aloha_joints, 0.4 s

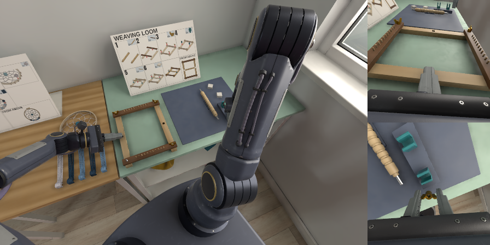R joints 21 21 -36 112 1 34 -19, 280 -496 51, 0 -1 -100, -57 -82 0, 29. L joints 21 72 29 79 20 51 60, 509 -23 31, -16 -89 -42, -98 18 -1, 0. Torso joints 482. Base. Head -35 56. Camera 30 -42 704, 46 -32 -83, -57 -82 0
[0.359, 1.248, 0.509, 1.384, 0.344, 0.883, 1.050, 0.00, 0.371, 0.375, -0.624, 1.950, 0.015, 0.590, -0.339, 0.27, 0.482, 0.000, 0.000, 0.000, -0.610, 0.976]

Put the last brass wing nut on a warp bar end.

[0.356, 1.254, 0.483, 1.383, 0.328, 0.859, 1.050, 0.00, 0.093, 0.198, -0.666, 2.058, -0.213, 0.697, -0.134, 0.00, 0.481, 0.000, 0.000, 0.000, -0.608, 0.976]
